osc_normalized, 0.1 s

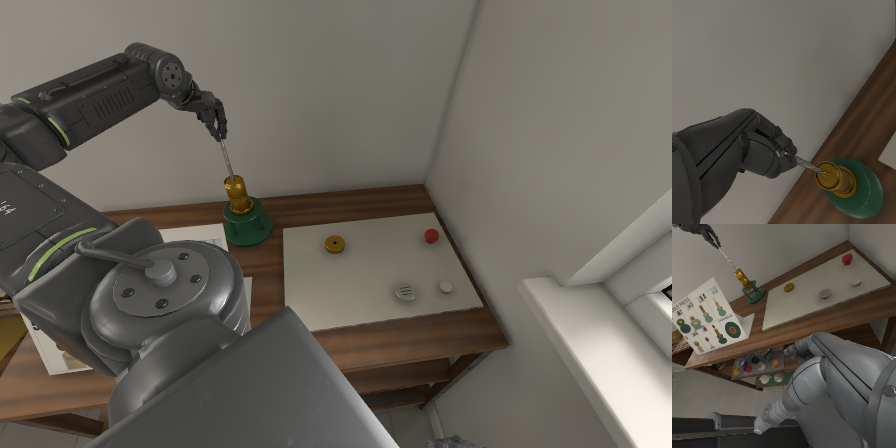R 204 -28 1015, -79 44 -43, 60 70 -39, 81, tips 13 -10 103, 18 89 104, 3 89 105, -11 90 102, -24 88 86. L 279 710 1150, 0 0 -100, -76 -65 0, 1, tips 12 -31 104, 20 -42 105, 6 -47 105, -9 -36 47, -18 -35 42. Base. Head 50 47. Camera 102 64 1502, 43 52 -73, 77 -64 0

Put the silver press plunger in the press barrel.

[0.000, 0.000, 0.000, 0.000, 0.000, 0.000, -1.00, 0.000, 0.000, 0.000, 0.000, 0.000, 0.000, 0.000, 0.000, 0.000, 0.000, 0.000, 0.000, 0.000, 0.000, 0.000, -0.003, -0.002, -0.064, 0.000, 0.000, 0.000, 1.00, 0.000, 0.000, 0.000, 0.000, 0.000, 0.000, 0.000, 0.000, 0.000, 0.000, 0.000, 0.000, 0.000, 0.000, 0.000, 0.000, 0.000, 0.000, 0.000, 0.000]
